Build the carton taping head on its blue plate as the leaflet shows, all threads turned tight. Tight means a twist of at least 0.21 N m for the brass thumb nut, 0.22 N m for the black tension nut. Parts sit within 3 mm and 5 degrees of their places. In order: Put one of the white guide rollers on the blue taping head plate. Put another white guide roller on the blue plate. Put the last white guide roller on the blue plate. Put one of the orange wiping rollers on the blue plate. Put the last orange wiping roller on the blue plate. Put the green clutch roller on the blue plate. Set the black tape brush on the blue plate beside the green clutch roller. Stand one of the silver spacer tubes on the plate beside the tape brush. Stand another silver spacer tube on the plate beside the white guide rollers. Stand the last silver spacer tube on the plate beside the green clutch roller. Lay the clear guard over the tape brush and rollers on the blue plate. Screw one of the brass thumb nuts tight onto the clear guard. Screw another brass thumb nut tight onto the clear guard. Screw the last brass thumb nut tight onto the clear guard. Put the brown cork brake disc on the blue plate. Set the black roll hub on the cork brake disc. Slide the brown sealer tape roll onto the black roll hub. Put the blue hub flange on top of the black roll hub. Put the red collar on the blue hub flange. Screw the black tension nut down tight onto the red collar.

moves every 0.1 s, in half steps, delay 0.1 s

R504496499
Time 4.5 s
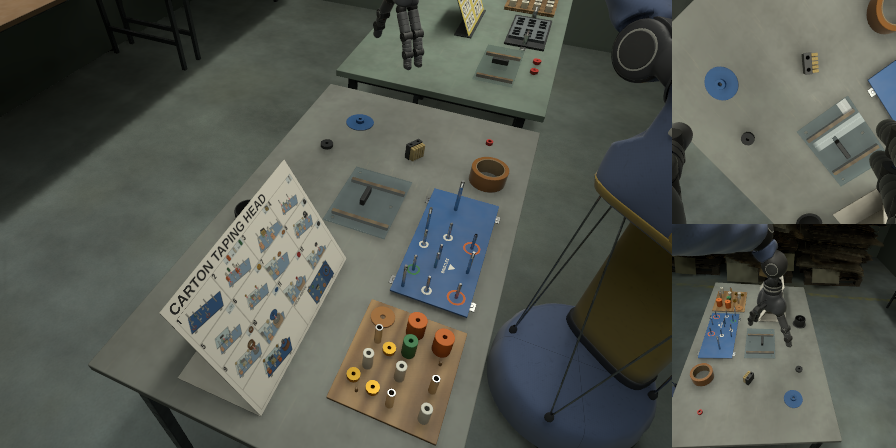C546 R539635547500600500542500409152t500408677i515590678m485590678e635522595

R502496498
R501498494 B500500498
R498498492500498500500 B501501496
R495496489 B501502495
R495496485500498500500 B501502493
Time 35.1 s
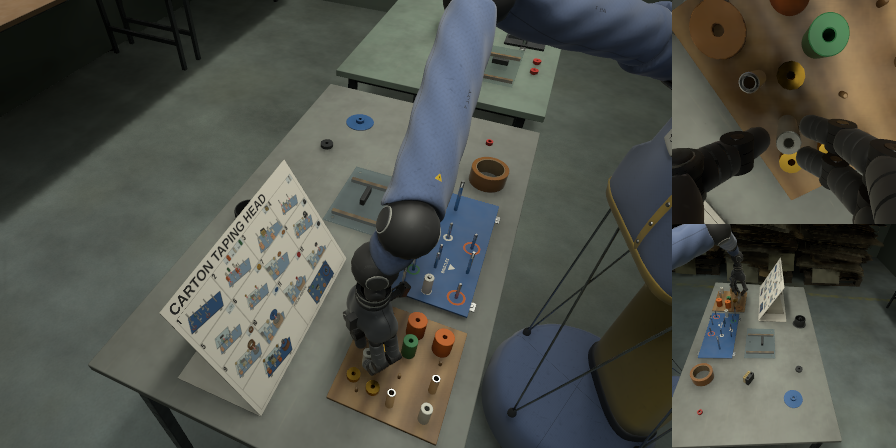C546 R516706369500600500553500415024t500476677i515523678m485522678e561572459

hold
hold
hold
hold
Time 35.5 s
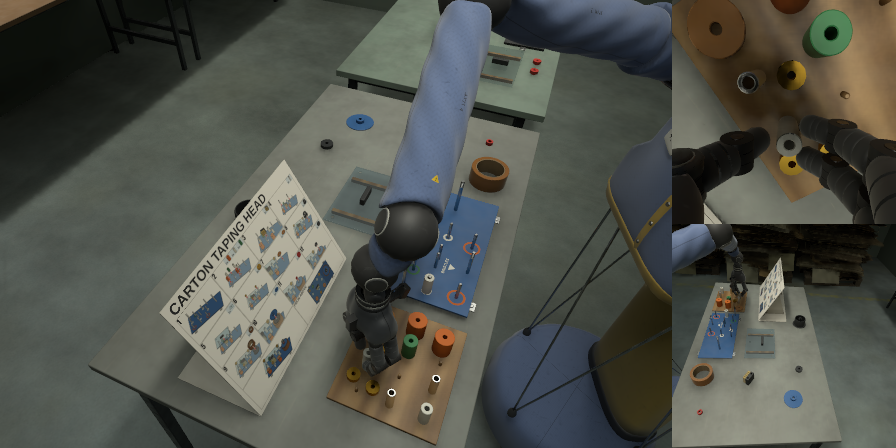C546 R516706369500600500554500416024t500476677i515523678m485522678e561573459

Rt500506500i500494500m500494500
hold
Rt500506500i500494500m500494500
Rt500506499i500494499m500494499
R504486499t500502499i500494499m500494499
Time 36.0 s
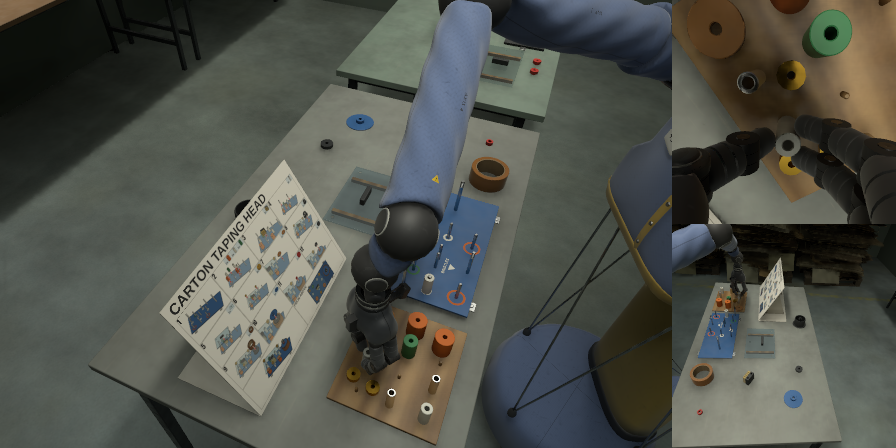C546 R516706369500600500554500416013t500482677i515517679m485517679e561573459

R504468501t500504498i500497499m500497499
R506440509t500507497i500496498m500496498
R511420524t500510496i500495498m500495498e512448528
R524416554e515436560
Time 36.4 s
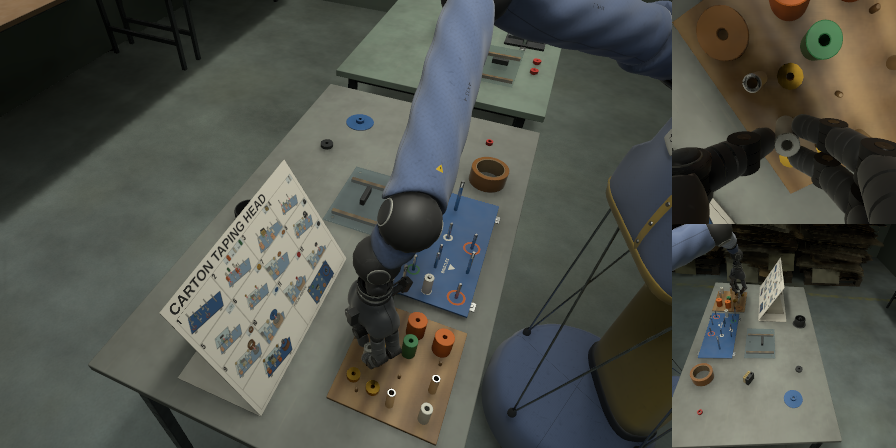C546 R517697371500600500554500416010t500483677i515516678m485515678e562565464

R542426581i500494498m500494498e513440589
R551446601e511452608
R553464611e511462614
R556480615e513474616
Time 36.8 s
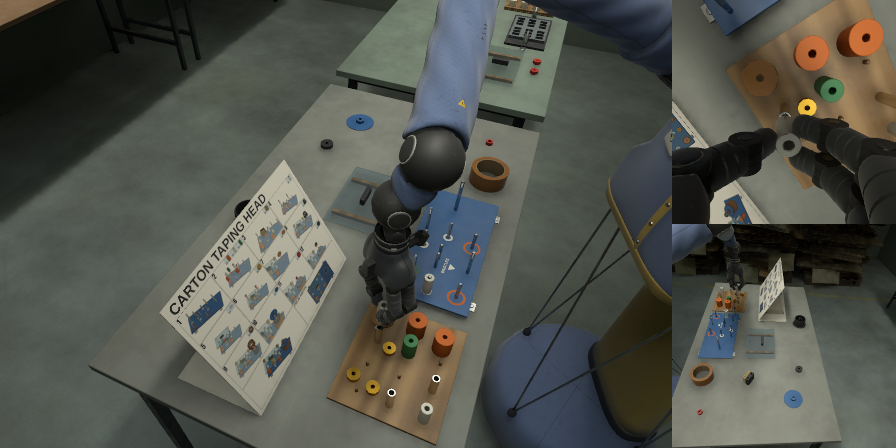C546 R526683389499600499554500416010t500483676i515516678m485515678e566552487

R558488614e515482615
R558494616e518486613
R558498614e524488607
R560504614e528494609
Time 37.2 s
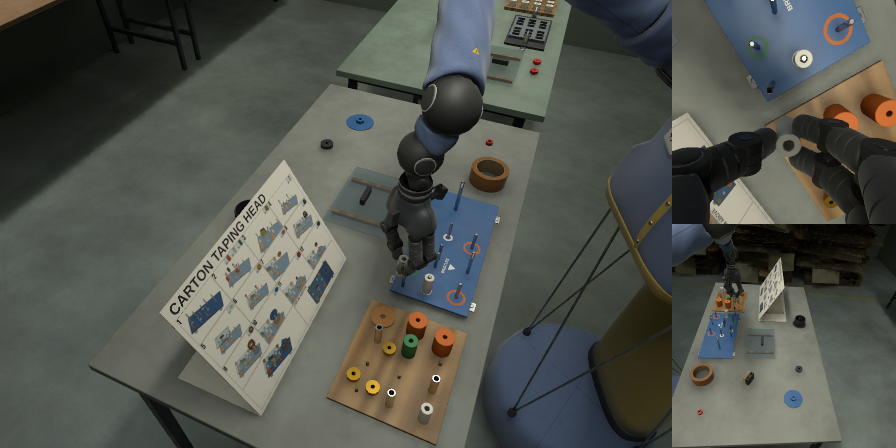C546 R538681415499600499554500416010t500483676i515516678m485515678e570548512

R558504614e532496608
R554508607e530504602
R550512598e530508592
R541514575e523510569
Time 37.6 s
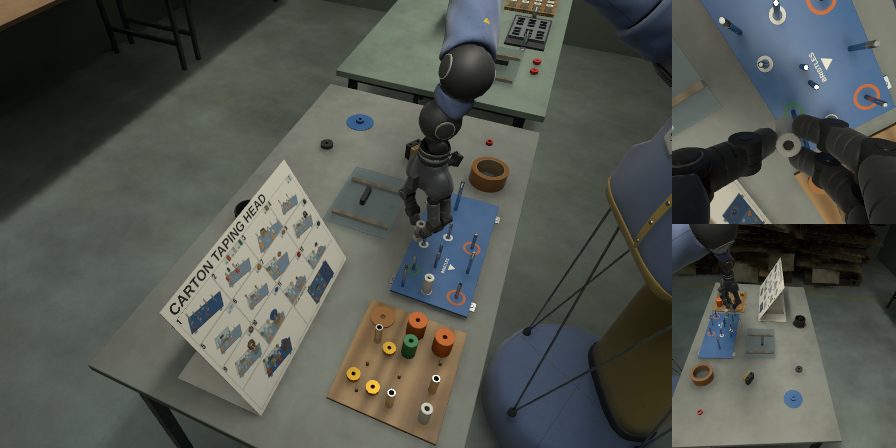C546 R550683439499600499554500416010t500483676i515516678m485515678e578547535

R527514549e514510546
R516514525
R508512510
R502506502
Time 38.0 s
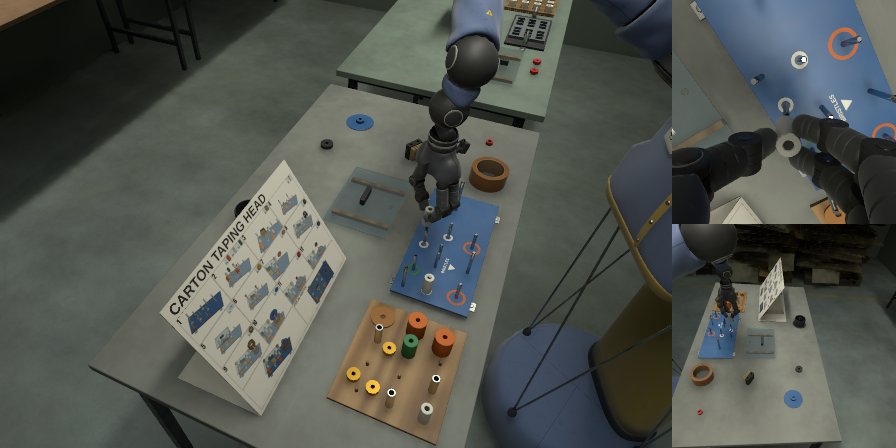C546 R555686449500600500554500416010t500483676i515516678m485515678e580549542

hold
hold
hold
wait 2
R501498496
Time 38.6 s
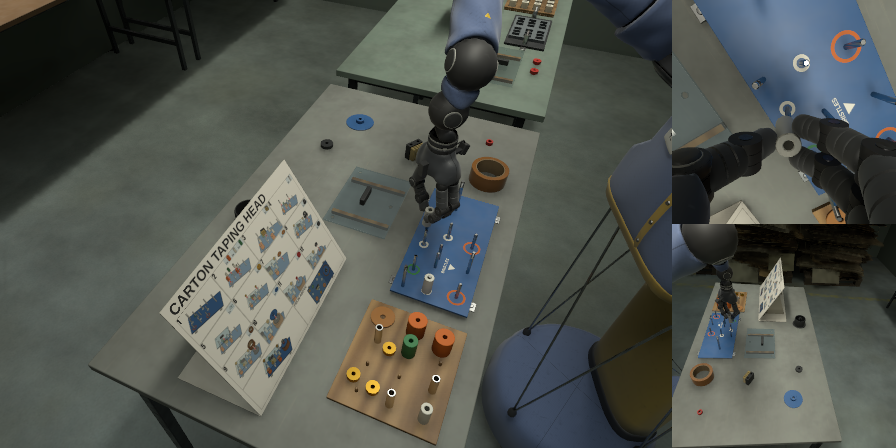C546 R555687449500600500554500416010t500483676i515516678m485515678e580549542

hold
hold
hold
R503506497500502500500
R505514497
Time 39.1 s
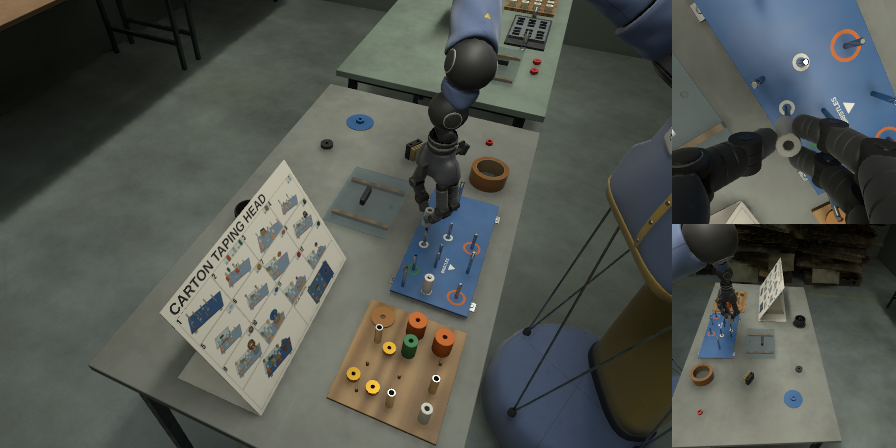C546 R555687449500600500553500415010t500483676i515516678m485515678e579550541

R505518497498500498500
R503518497
R502518500498500498500
R502522498498500498500
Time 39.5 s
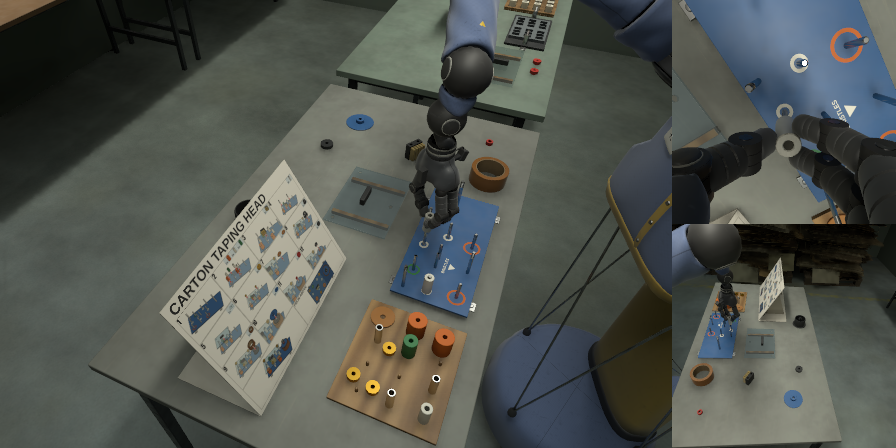C546 R555692449501600498553498415010t500483676i515516678m485515678e578553542

R502532498498500498500e489526506
R502542500498500498500e487532505
R502540500t500507497i500493497m500493497e487532505
R502534498e486532503
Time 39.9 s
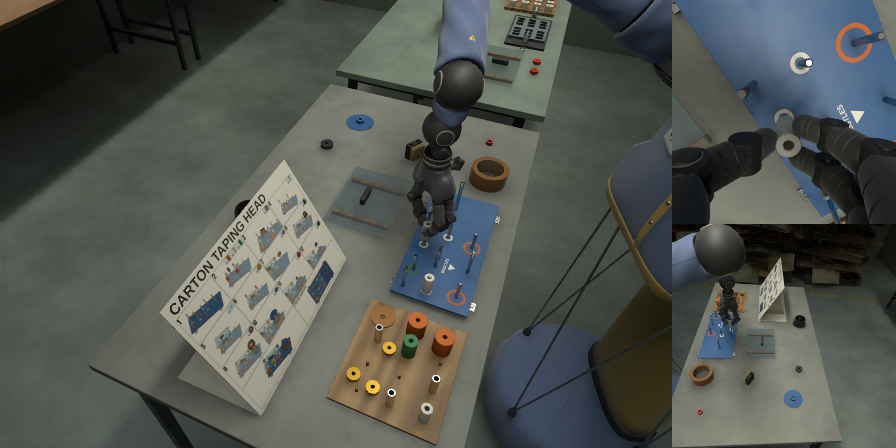C546 R555701449503600497553496415010t500483676i515516678m485515678e575559543

R502522498e492518502
R503514497
hold
hold
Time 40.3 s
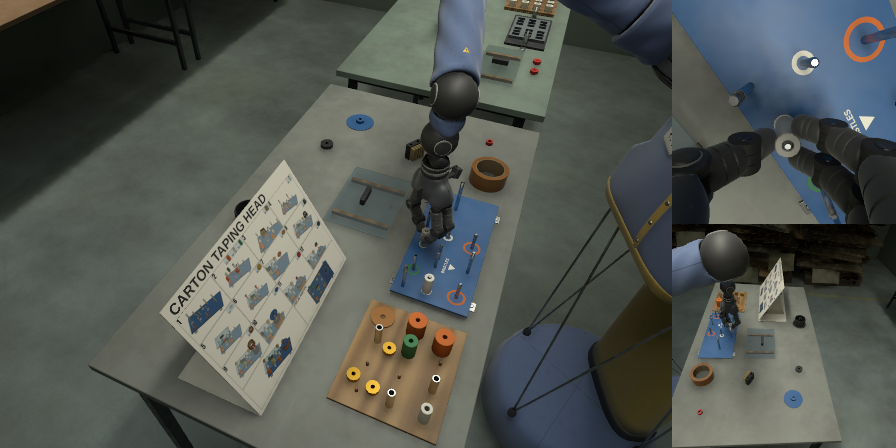C546 R555704449503600497553496415010t500483676i515515678m485515678e573562542

hold
Rt500506498i500496498m500496498
R502496500t500502500i500499500m500499500
R502484498t500499500i500501500m500501500
R501470494t500498500i500502500m500502500
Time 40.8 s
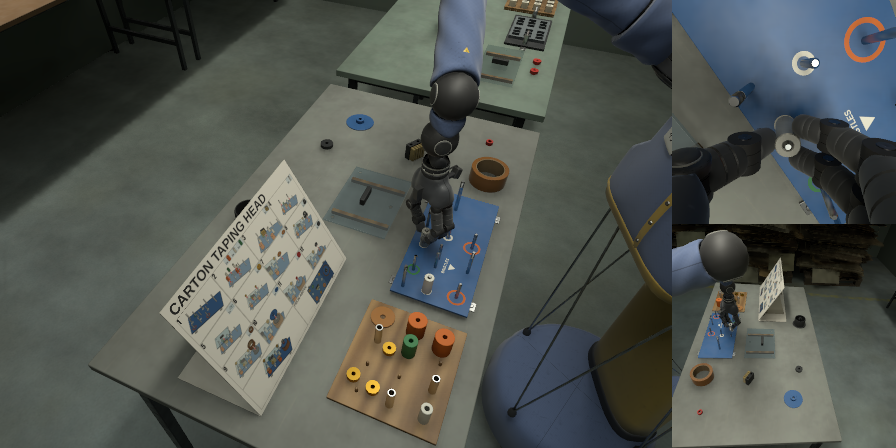C546 R555703449502600497553496415012t500482677i515517678m485516678e574561542

R499452478t500497500i500503500m500503500
R496442454t500496500i500504500m500504500
R491452414t500497499i500504500m500505500e483474432
R487472384e468486399
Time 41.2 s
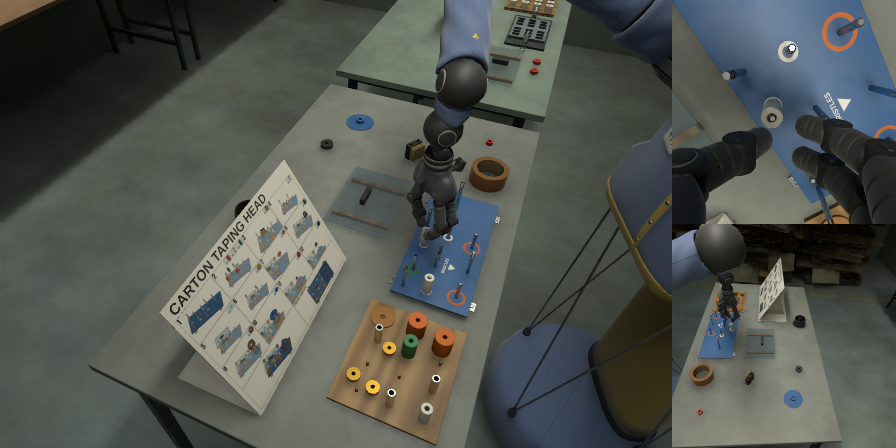C546 R554693439502600496553496415020t500478677i515520678m485520678e573555534

R484486372502500502500i500502500e463498387
R484490372e467504386
R487492374e471508388
R487494374500502502500e475512387
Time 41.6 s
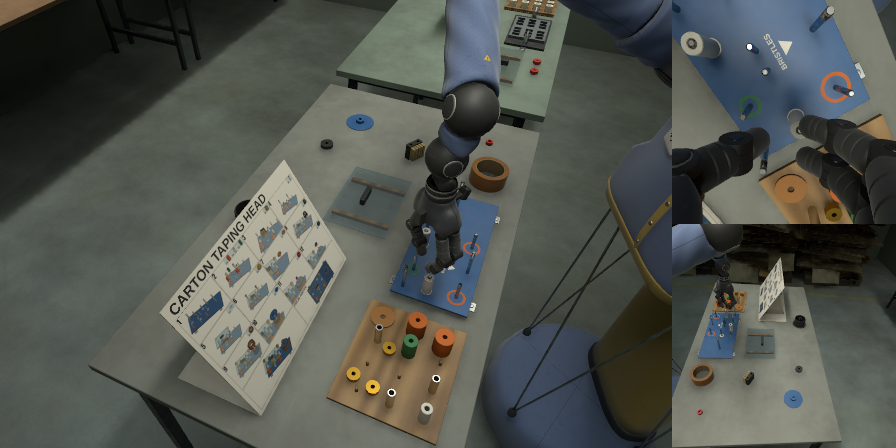C546 R550691411502600498553497415023t500476676i515522678m485522678e566554508

R487498374e481514385
R486498372500500502500e487516384
R484498372e491518383
R485500374500500502500e497518384
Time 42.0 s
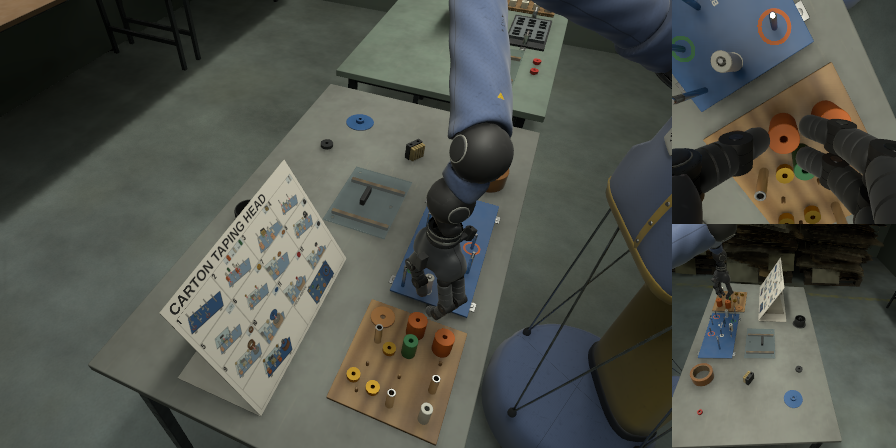C546 R547691384502600499553498415023t500476676i515522678m485522678e564557481

R485500374
R487502374501502504500
R487502382e512526387
R489504392e516524396
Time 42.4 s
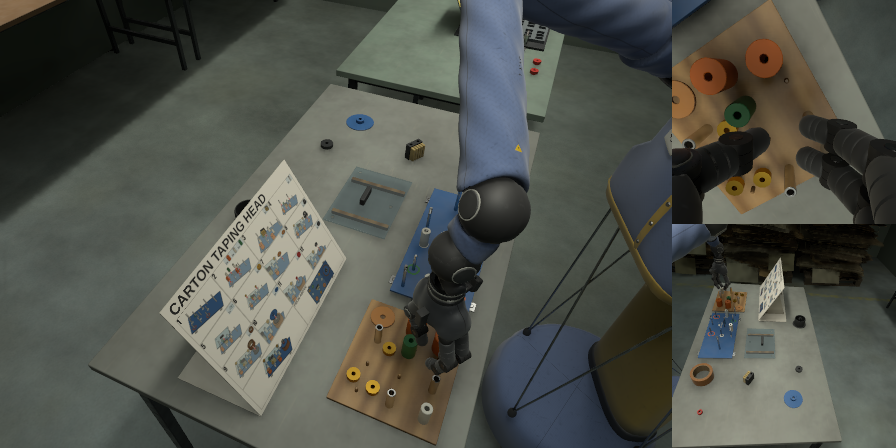C546 R543692357501600501552500414023t500476676i515522678m485522678e566562455

R490504416e515522419
R493506442
R495506468
R499504486
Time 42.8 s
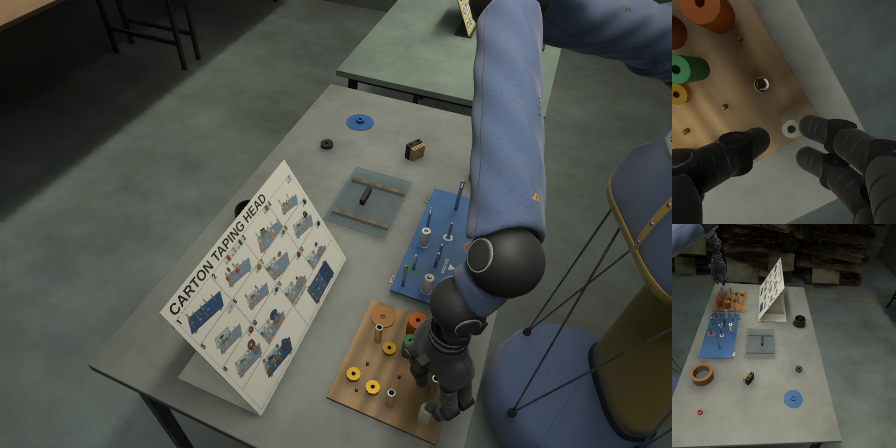C546 R542693342500600501552500414023t500476676i515522678m485522678e569566441

R501502496
hold
hold
R502496502
hold
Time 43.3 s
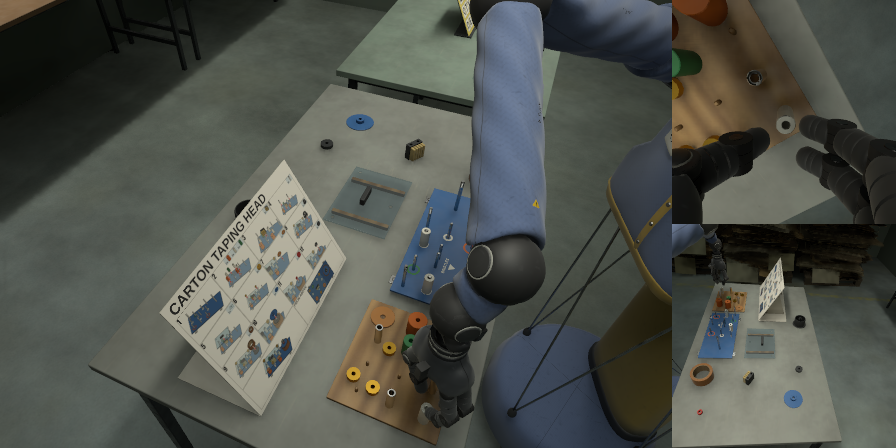C546 R541694341500600500552500414023t500476676i515522678m485522678e569566440

hold
R502498502
R503498503
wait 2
R502496502
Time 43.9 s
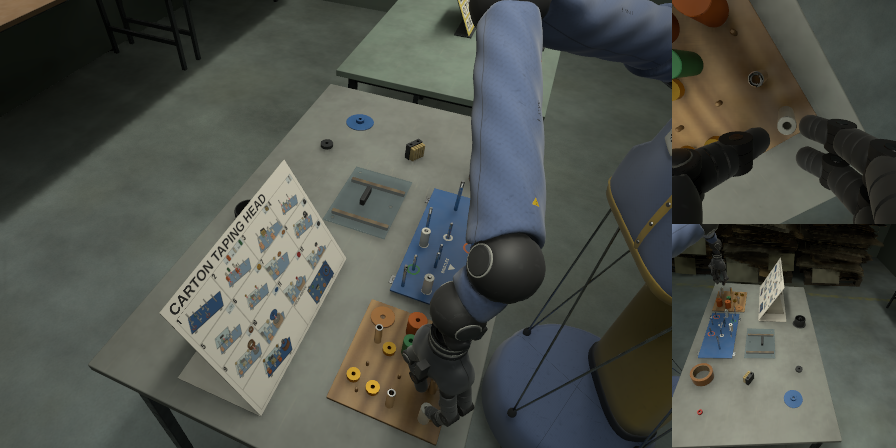C546 R542694342500600500552500414023t500476676i515522678m485522678e568566441

hold
R502502502
R502510500
R500522500
R500534500
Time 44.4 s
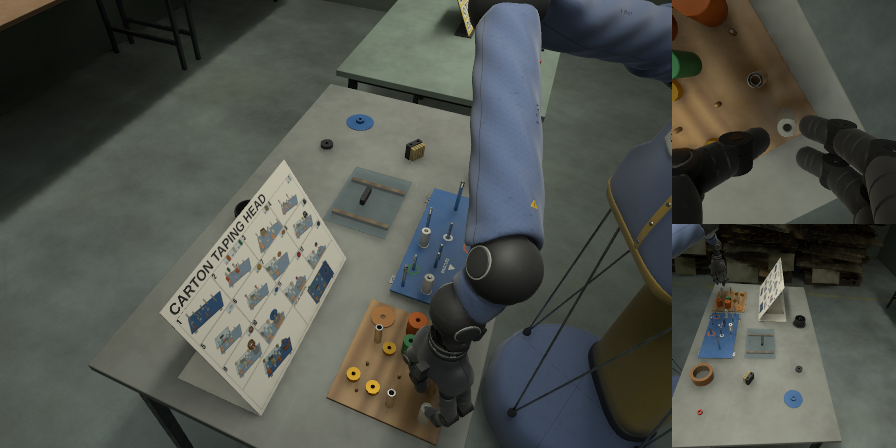C546 R541697342500600500552500414023t500476676i515522678m485522678e568568440

R500540502
R502536502
R502526502
R502516500
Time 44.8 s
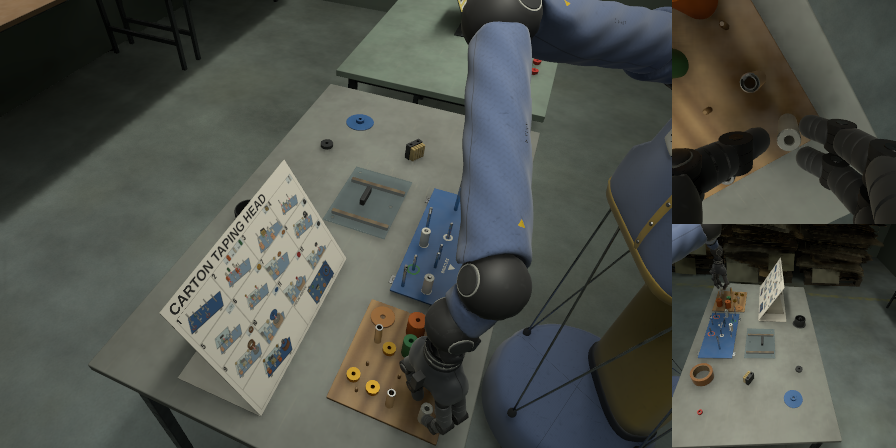C546 R541705342500600500552500414023t500476676i515522678m485522678e566574439

R502508500
Re501500496
hold
hold
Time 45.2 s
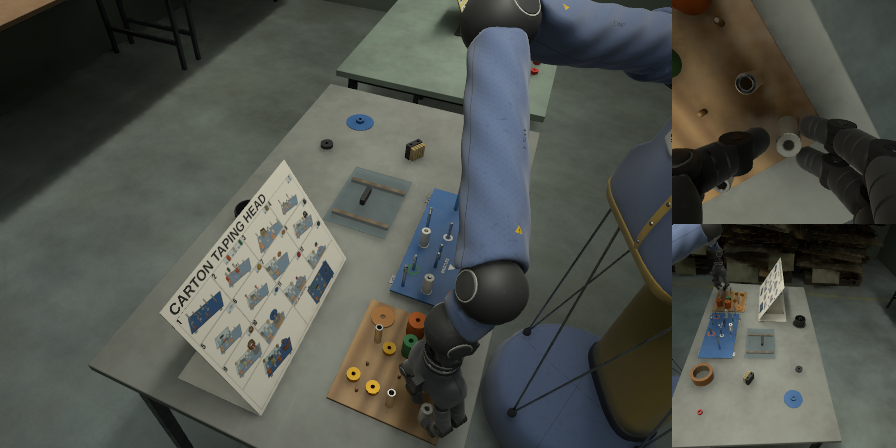C546 R541706342500600500552500414023t500476676i515522678m485522678e566574439

hold
R502498502t500504500i500495500m500495500
R504498501500498500500
Rt500504500i500495500m500495500
R502496502500500500500t500504500i500495500m500495500
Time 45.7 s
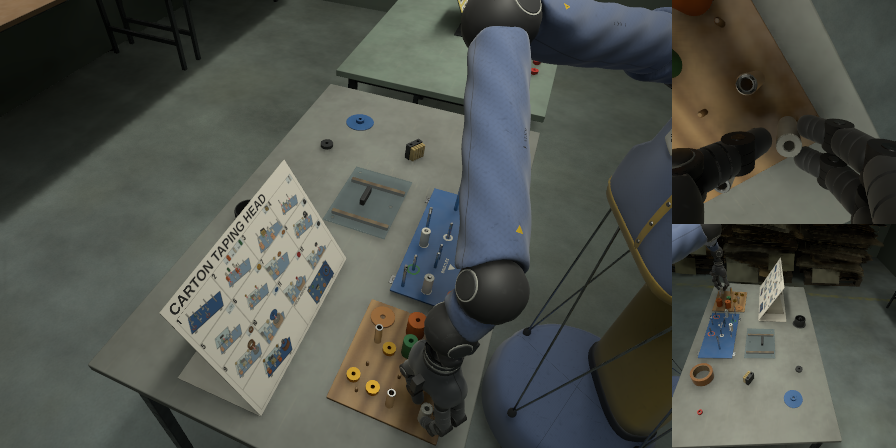C546 R541706342500600500552500415016t500479676i515518678m485518678e566574439

R502484502500502500500t500504500i500495500m500495500
R503468503t500499500i500495500m500495500
R505446513t500501499i500499499m500499499
R509428531t500505498i500498498m500497498
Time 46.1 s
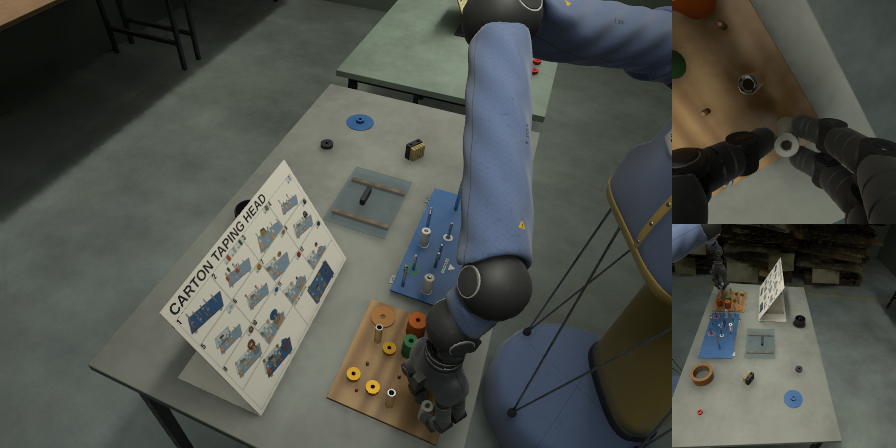C546 R542702342500600500552500414012t500480677i515515679m485515679e567570441

R518426564t500509497i500497498m500496498e499444570
R527438596500502500500i500495498m500495498e495446597
R531454614e491456610
R532470620502502498500m500494498e491468617
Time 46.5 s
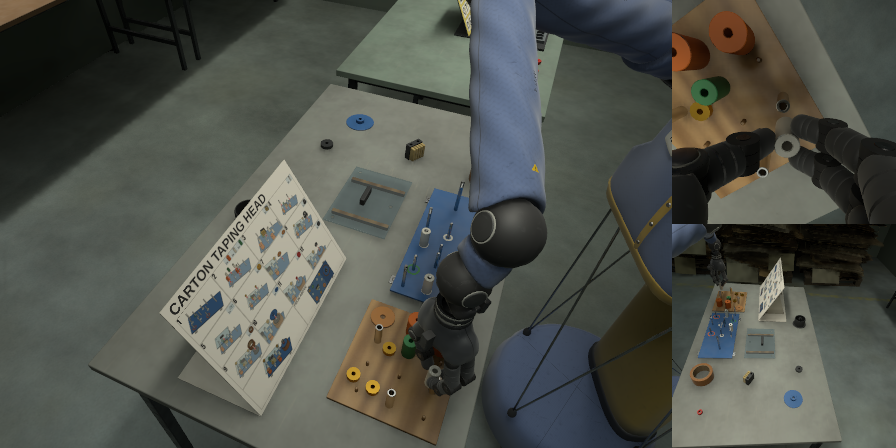C546 R546688358499600500551500414010t500482676i515515678m485515678e566557461

R535480621502504498500e493476616
R535486621e499480617
R535492621502502498500e502484614
R535496621502502498500e507488615
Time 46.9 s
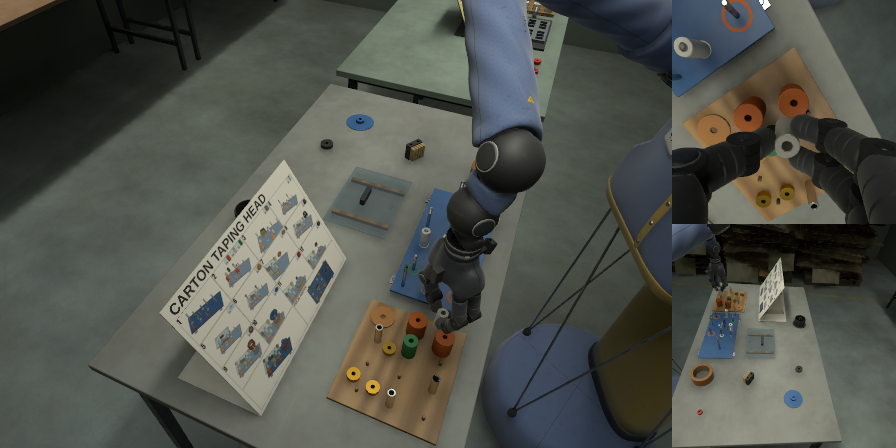C546 R553684385499600499549500413010t500482676i515515678m485515678e566552487

R535498621502504498500e510492612
R535500621e517494613
R534498619502502498500e522494612
R534500619e526498611
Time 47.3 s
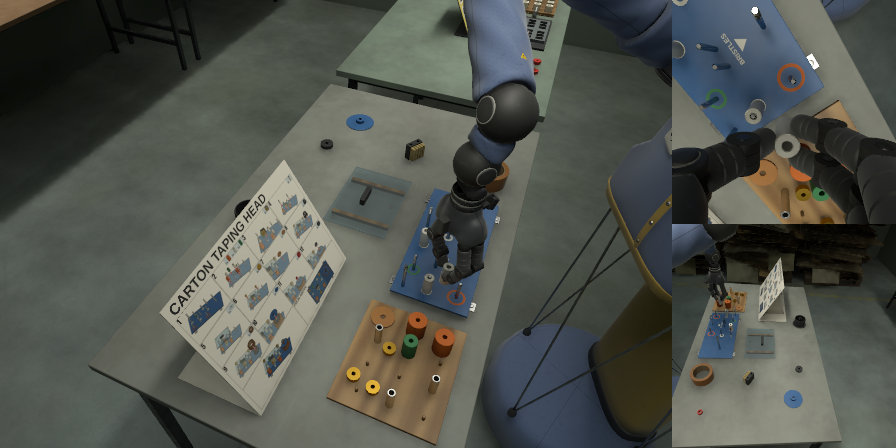C546 R560684412499600499548499412010t500482676i515515678m485515678e570549513

R534502619502504500500e531500612
R534502617e537502611
R533502612e540504606
R530504600502502498500e539508596
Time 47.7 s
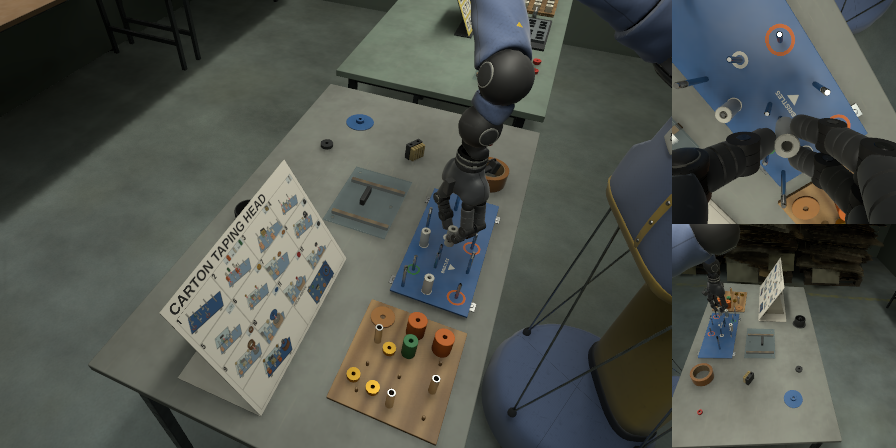C546 R567684438499600499546499411010t500482676i515515678m485515678e578549538

R523506577e532510573
R516506554
R511506530
R507506515
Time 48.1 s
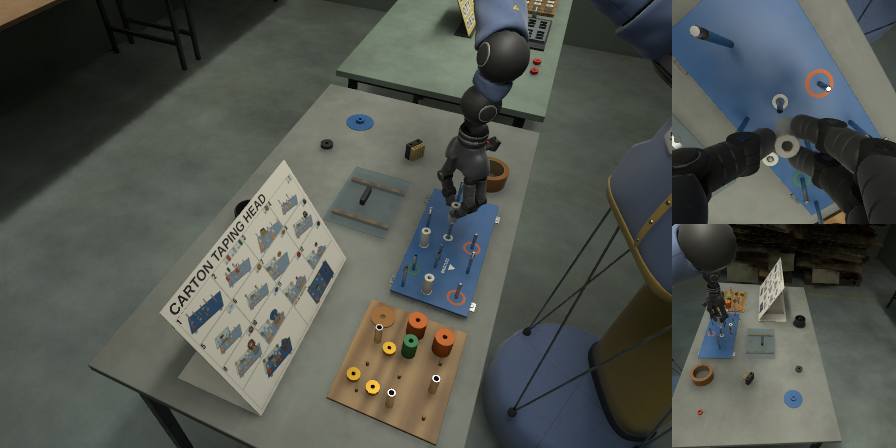C546 R571686454500600499545499411010t500482676i515514678m485515678e583551551

hold
R502498500502500500500
hold
R502498498
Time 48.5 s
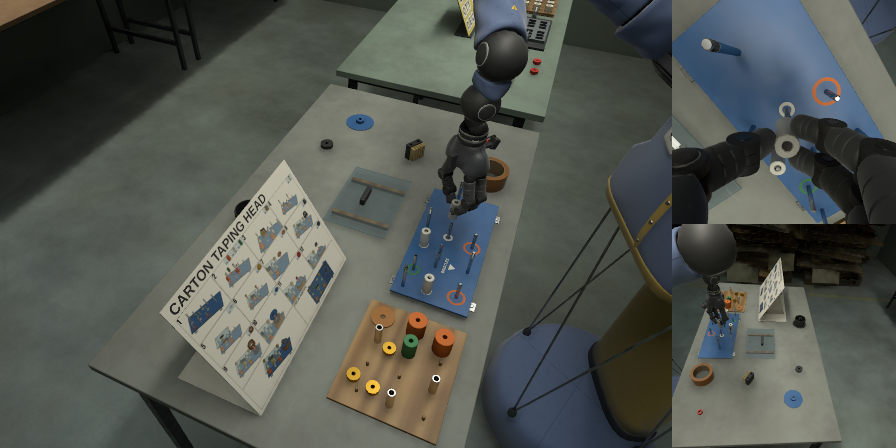C546 R571687456500600500545500411010t500482676i515515678m485515678e583551551

hold
hold
R501498496
R501498494
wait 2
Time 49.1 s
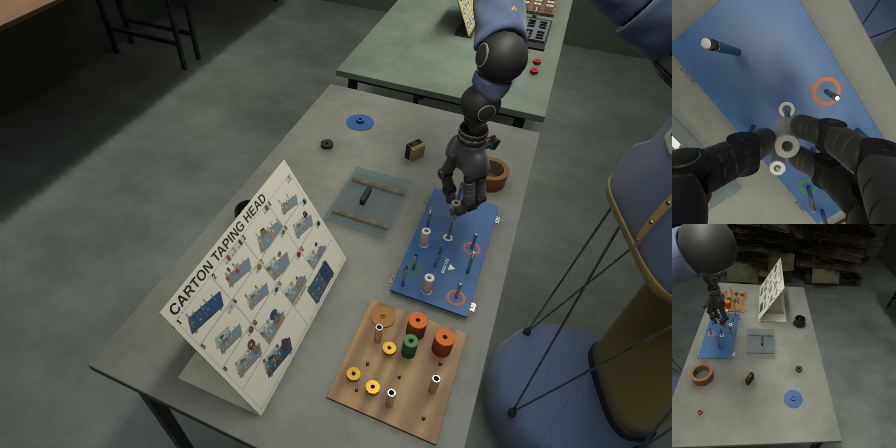C546 R571687455500600500545500411010t500482676i515515678m485515678e583551550

hold
R503506497
R503516497
R503520497498500498500
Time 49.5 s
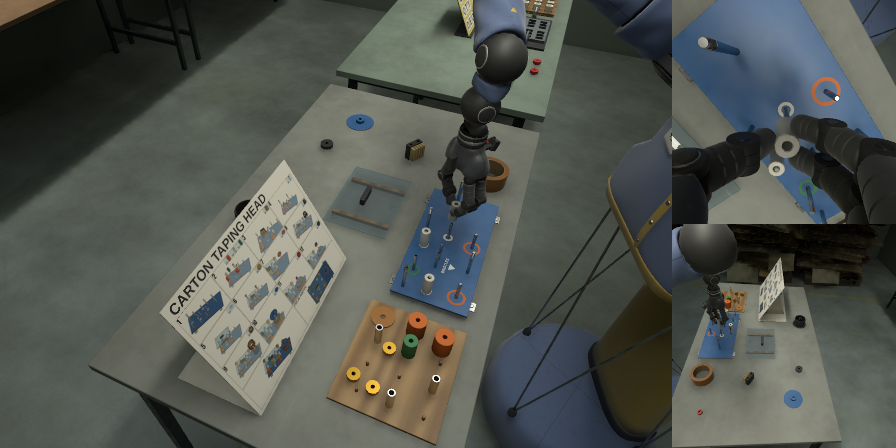C546 R571689455500600500545500411010t500482676i515515678m485515678e582553550

R503518495
R503518497
R503522497
R502532498e487522497
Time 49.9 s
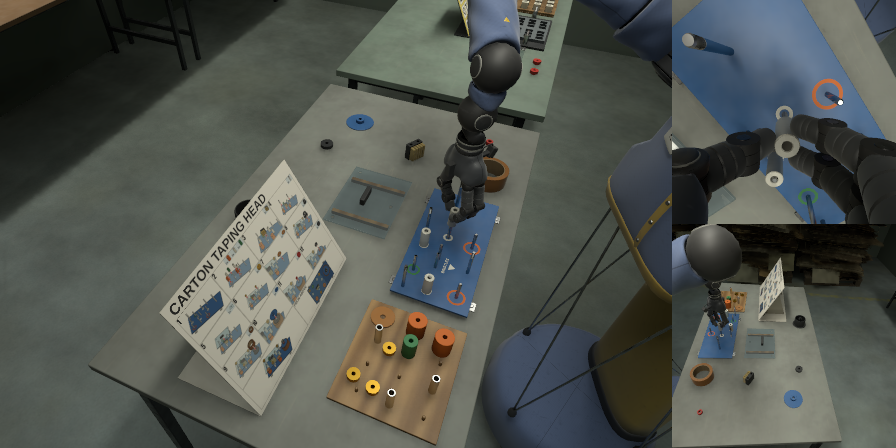C546 R572693455501600499545498411010t500482676i515515678m485515678e581556550

R502542498e484528493
R503542497
R502534498
R502520500
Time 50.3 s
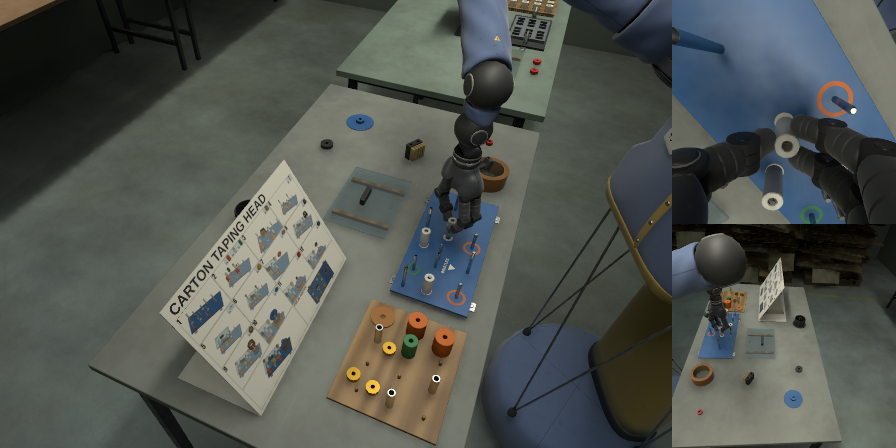C546 R572702455501600499545498411010t500482676i515514678m485515678e577561549

R504512499
R503504497
R502500498
hold
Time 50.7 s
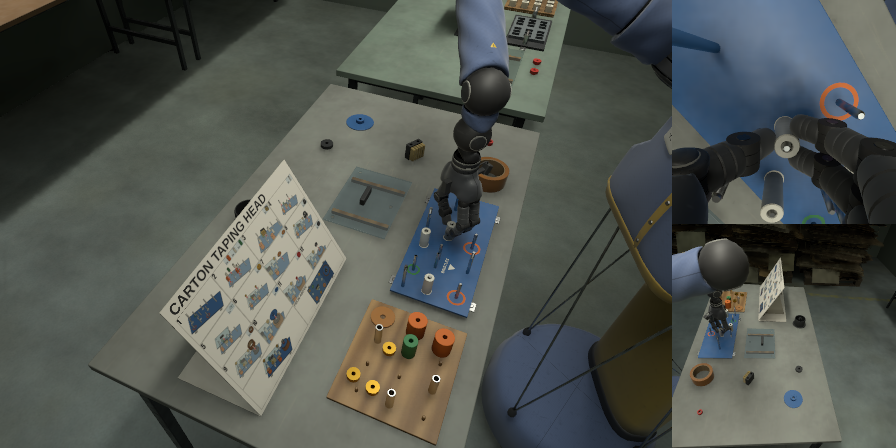C546 R572704455501600499545498411010t500482676i515514677m485515678e576564548

hold
Rt500503499i500498500m500497499
R502496498t500499500i500499500m500499500
R502486498t500498500i500501500m500502500
R501470496t500497500i500503500m500503500
R498448480t500497500i500504500m500504500e513464493
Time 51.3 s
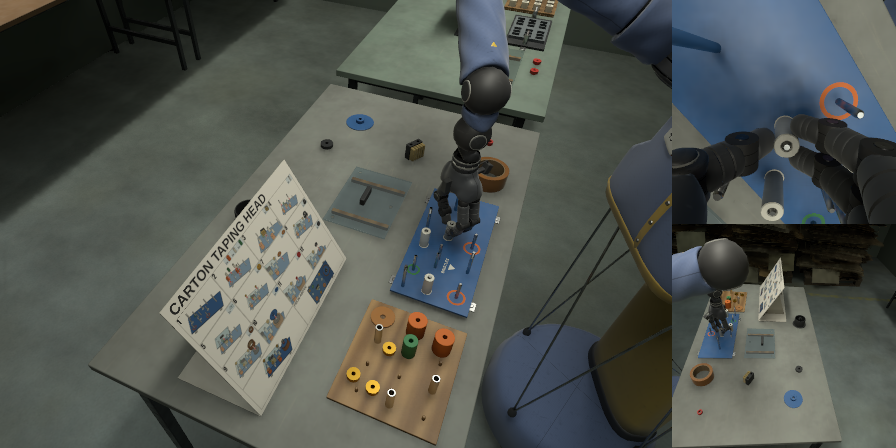C546 R572703455501600499545498411013t500480676i515515678m485516678e577562549

R493434459500502500500t500493500i500510500m500510500e508454472
R485444421502508500500t500487500i500514500m500514500e484466438
R478466390502512500500t500490500e465484405
R475482375502514500500i500508500e458496391
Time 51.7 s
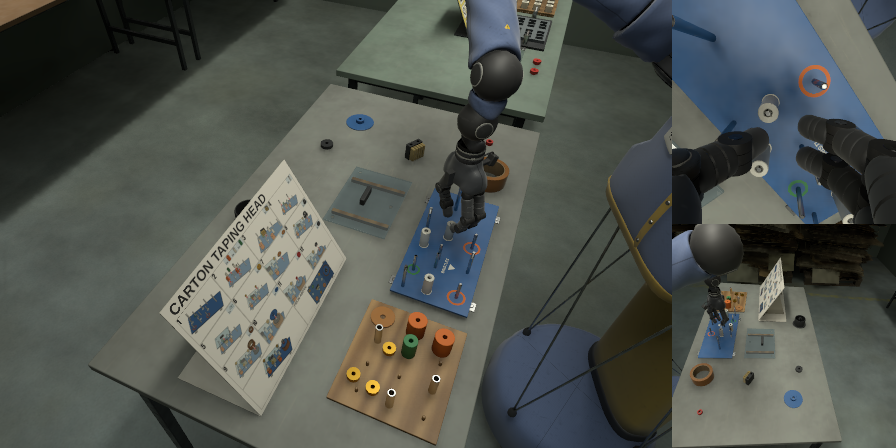C546 R569691443501600499542499409034t500470676i515526678m485527678e574554534

R475490375500516502500e462504390
R477494376498516502500e466508391
R477498376498516500500e468514392
R475500375500516500500e472520389
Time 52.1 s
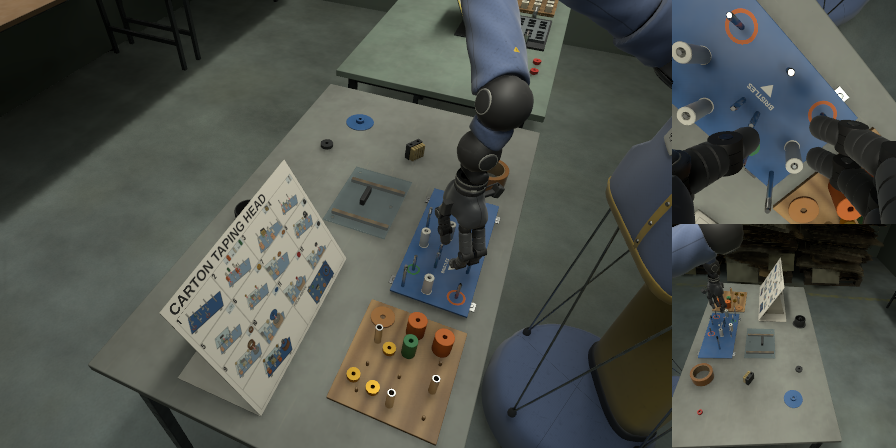C546 R563689415501600500531500405042t500467676i515531678m485532678e566555509

R475502376500516502500e478522388
R476506382498514502500e484524397
R480510392498510502500
R484514418498506502500
